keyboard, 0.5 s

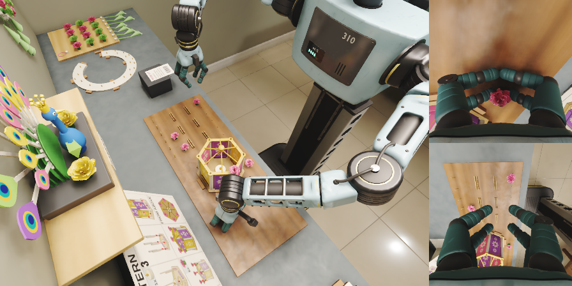R -83 579 667, 0 100 0, 85 0 53, 25, tips 19 -20 131, 19 21 131, -19 21 131, -19 -21 131. L 43 787 233, 0 100 0, -62 0 -79, 0, tips 19 6 109, 19 -9 109, -19 -15 109, -19 15 109. Base. Camera 789, 0 83 56, 100 0 0

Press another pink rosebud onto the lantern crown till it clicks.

L> r30 thumb 0 -2 -2 index 0 4 -4 middle 0 8 -4 ring 0 -8 -4
